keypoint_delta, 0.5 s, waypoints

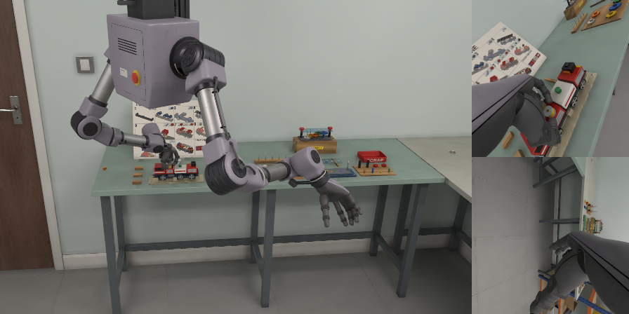R 336 742 1243, 20 76 -62, 74 30 61, 96, tips 15 -12 123, 26 105 124, 5 106 125, -16 106 122, -40 102 103. L -282 863 1902, 0 100 -1, -42 -1 -91, 17, tips 16 -24 108, 23 -69 110, 5 -43 72, -11 -40 64, -27 -38 58. Base. Camera 934, 1 39 92, 100 -2 0

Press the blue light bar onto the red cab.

R500500500t500500500i500500500r500500500 L500486500498500496502500504i500499499m500499502r500500502l500500500 B500500500
